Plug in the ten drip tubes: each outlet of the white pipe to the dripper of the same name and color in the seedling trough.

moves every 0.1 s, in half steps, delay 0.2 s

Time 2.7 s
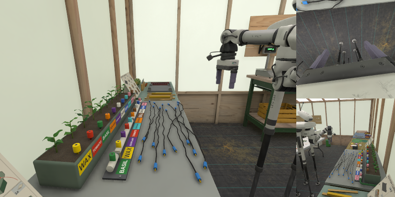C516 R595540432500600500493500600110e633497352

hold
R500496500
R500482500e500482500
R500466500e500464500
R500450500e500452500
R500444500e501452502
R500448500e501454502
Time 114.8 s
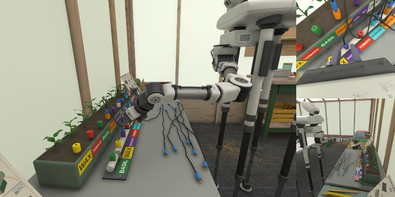C516 R472571401443574536553500585031e594532397

R534428541490468478500e517406489
R535438555492468478500e509408497
R536446561493466477500
R534458568495466476500
R534466575495468476500
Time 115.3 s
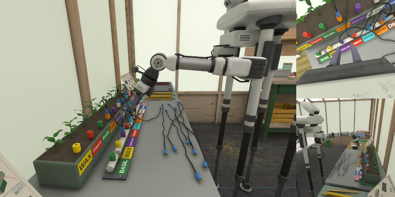C516 R480554410450585516530500595031e598513394

R532474580497468475500e468430518
R533478582500468477500e462432523
R531484584500468477500e457440527
R531490584502468476500e453454528
R531494584504468475500e449462530
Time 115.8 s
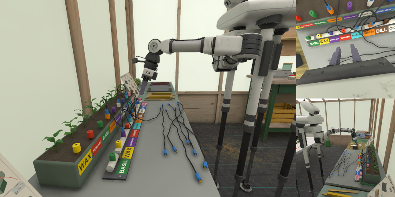C516 R489545429467594501501500600031e592494398

R531496584504468475500e447472530
R530498587504468477500e444502523
R528502588506468476500e442516522
R528506588509468478500e447508524
R530510587511468477500e452500526
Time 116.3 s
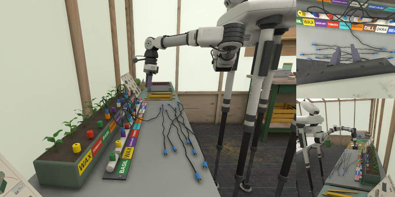C516 R497544452488599497473500596031e579486405

R530512587511468479500e458502524
R528514586511466479500e460506524
R528518586514468480500e463514520
R528522586515468482500e466514519
R529526583516468481500
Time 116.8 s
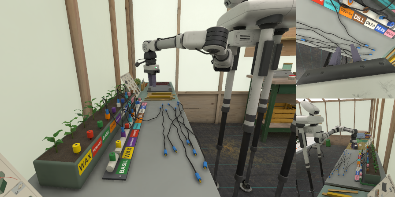C516 R504546474508600505446500584031e566487412

R528530581517468483500
R526536582517468483500
R526542580518468485500e481534505
R524548576520468486500e487536500
R524554570521468488500
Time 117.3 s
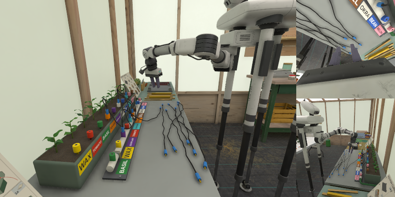C516 R511555498521594525423500564031e558495416

R523560566521468488500
R520566559522468490500
R517574551522468492500
R516578543524468491516e513570482
R513582534525468493500e523568481
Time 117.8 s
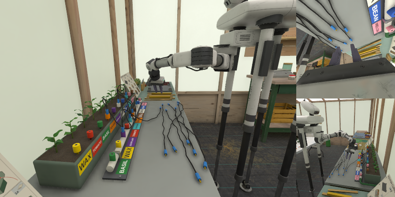C516 R516568513521587546409500542031e556506415

R507584525524468495500e529572481
R506574515520472497500
R503560509516478498500
R501544504510484498500
R501526502506490500500
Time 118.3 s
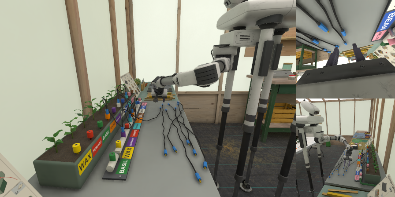C516 R518588521510574567401500515047e562524411

R500512500
hold
hold
hold
hold
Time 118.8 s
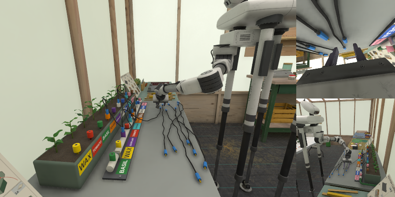C516 R519595522505570571400500507047e565531409

R496508500500500500475
R492518501
R492518501
R496510501
R500508500
R500512500
R498510501
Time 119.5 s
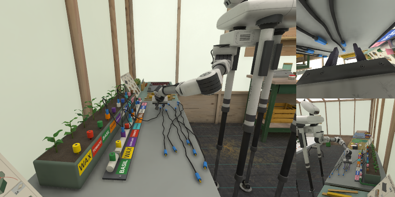C516 R517598522505570571400500507047e565533410

R498504501
R496502500
hold
hold
R498502501
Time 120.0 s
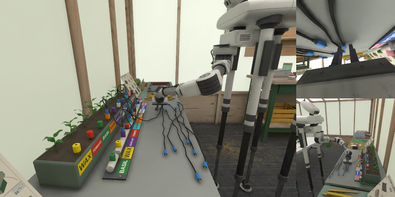C516 R517600522505570571400500507022e564534411

hold
R500502500
hold
hold
hold
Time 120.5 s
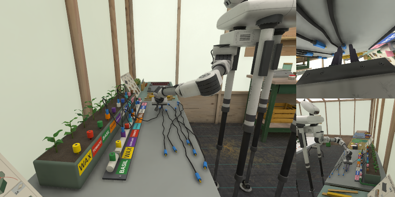C516 R516600522505570571400500507022e564534411

R500502500
R500506500
R500510500
R500510500
hold
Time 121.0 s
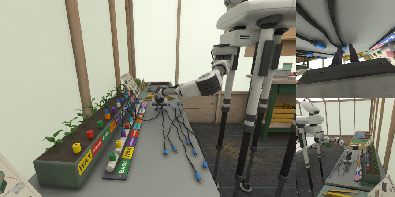C516 R516601522505570571400500507022e564535411

hold
hold
R500504500499500498479
hold
R500504500498500501500
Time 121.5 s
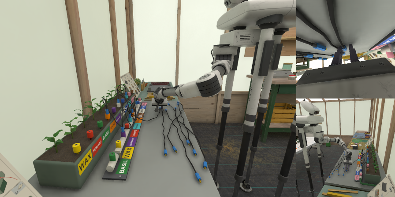C516 R516601522505570571400499507022e565535411

hold
hold
R504504500499500498500
hold
hold
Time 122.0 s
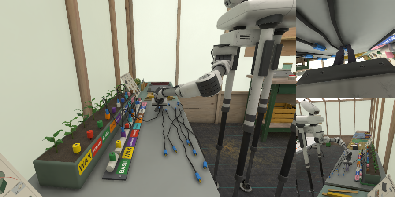C516 R516601522504570571400499507013e565535411

hold
hold
R502486499496506500500
R500466496489514500500
R497444491484522502500e466436511
R493434486480528503500
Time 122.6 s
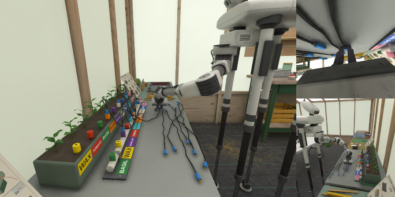C516 R516600522506571570400500509013e564535411

R490430480479532506500
R488430474477532507500
R486432467478532508500
R482436464478534508500
R478440459478534510500e484434519
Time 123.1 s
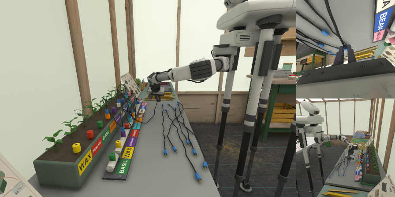C516 R514581516519584550407499537013e555515416

R477442455477534513500
R474446452478532515500
R473450450480532514500
R470452447481532513500
R469456445482534515500
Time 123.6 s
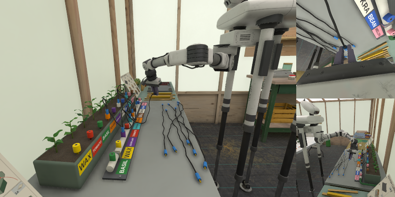C516 R509568506521593529420499560013e552502419

R468458444483534517500e508458505
R468462442484532519500e513460501
R465464440486532520500e518466496
R463466441486534520500
R461470442489534521500
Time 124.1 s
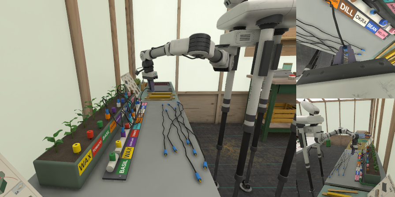C516 R501556490510599508444499583013e555490420

R461472442489532521500
R459474441491532522500
R459478441491534522500e531490480
R457482441494534524500e532496477
R455484442494532524500e531504475
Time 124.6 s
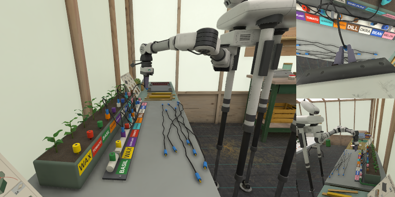C516 R492549476494600499468499595013e560487417

R453486443496532525500e532516471
R451490444498534524500e532520471
R449492444500534523500e532526471
R447496445501532525500e528534472
R446502447503532525500e526542473
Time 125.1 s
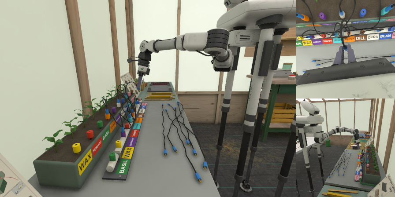C516 R480545461472596500498500600013e568489410

R444504448503534525500
R442508453505534524500
R441512456507532523500
R439520461508532522500
R440526465509534524500
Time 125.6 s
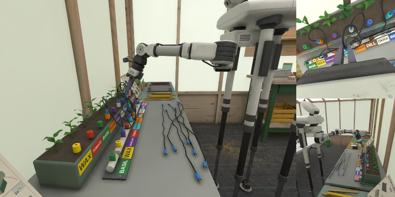C516 R466546448454588513527500596013e574500404

R439532474511534524500e486570503
R441536479512532521500
R451540488511528517500
R464538494508524516500
R480530499506516511500
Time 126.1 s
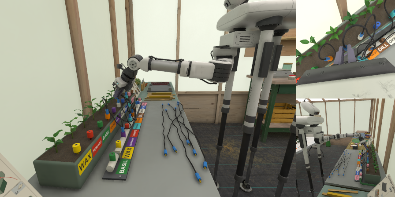C516 R450553440445576535553499585013e571519404

R492518501504510505500
R496508501
hold
hold
hold
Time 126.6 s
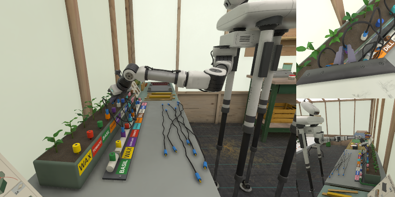C516 R446559439444570544562500579013e568529407

R502500499501500502500
hold
R500500500
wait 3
R503508501e504498500
R503516501503500501500e506504500
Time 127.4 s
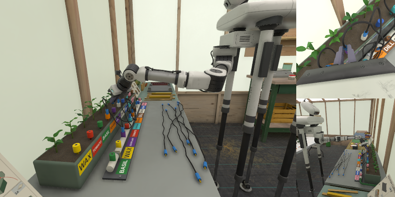C516 R446559439444570544562500579013e568529407

R503518501e506510500
R502518499501500502500
R500510500
R500510500
R500512500
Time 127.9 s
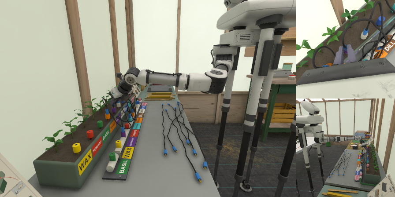C516 R447563439443569545562500579013e569531407

R500518500499500498500
R500524500499500496500
R500528500498500494500
R501532502
R501536502495500493500
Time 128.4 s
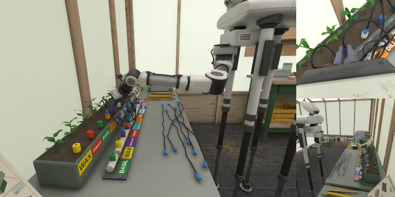C516 R447564439443568545562500579013e569532407

R501540502
R501542502495502491500
R501542502
hold
R500536500497500491500
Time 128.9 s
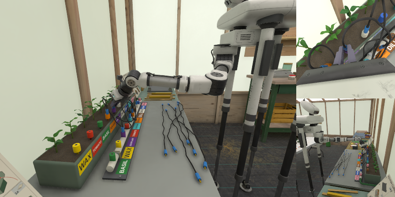C516 R447565439443569544562501579013e569533407

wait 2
R500526500498500494500
R500514500500500496500
R500506500501500497500e499492498
R500498500502500499500
R500496500
hold
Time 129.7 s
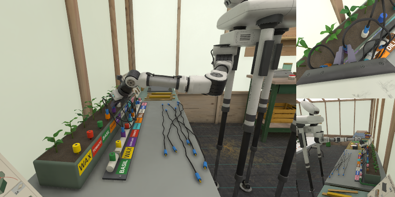C516 R447565439443569545562500579013e569532407

hold
R500498500500500500513
R500500500
hold
hold
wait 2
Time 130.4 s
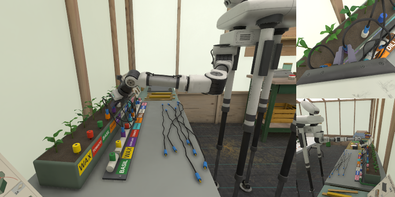C516 R447565439443569545562500579026e569532407

hold
hold
R514484491500500500505
R526464479499502496500
R542444469492508490500
R549434467485514482500
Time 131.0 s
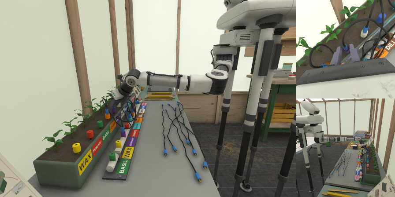C516 R448563438443569545562500579026e570532407

R556434462478518476500e503420490
R559440459476520475500e496418495
R564450453476520475500e501428497
R568462447474520476500e507438497
R569474440472520476500e514444497
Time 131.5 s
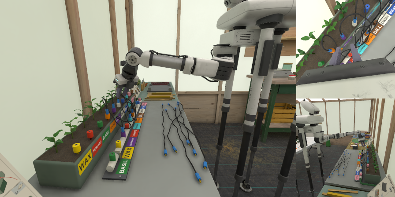C516 R464546428465585538573500568031e573513403

R569484438473522478500e516452496
R568494436473520478500
R568500436471520479500
R568510436470520481500
R567514434470520483500e531474491
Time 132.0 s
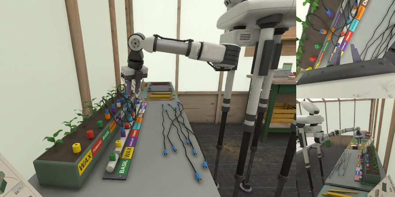C516 R480543414485597522583500555031e576503402

R565522435470520483500e531478491
R564530436468520484500e533482490
R559540442467522487500e536488489
R556548445467522487500
R552558451468520488500
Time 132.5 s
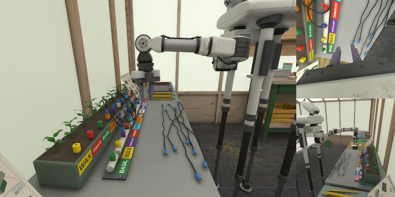C516 R498550397502600492593501537031e586497399

R545566455467520491500
R537574463467520491500e525504493
R532578467467520491500
R527582475466520494500
R521586482466520495515
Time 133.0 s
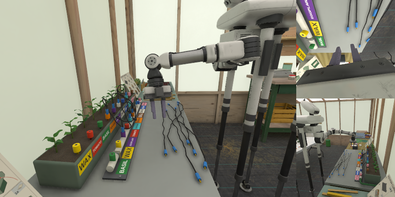C516 R509565386507594466598500522031e592498397

R514590486465522498500
R509588490468520499500e479530501
R505578496470518500500
R502562499477514500500
R502544499483510500500
